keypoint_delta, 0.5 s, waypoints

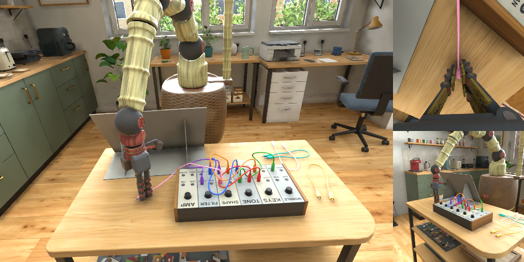R -203 551 580, 0 100 1, 63 1 -78, 10. Base. Camera 576, -2 48 88, 100 4 0

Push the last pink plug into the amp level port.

R513366482559493526546493529 B500500500
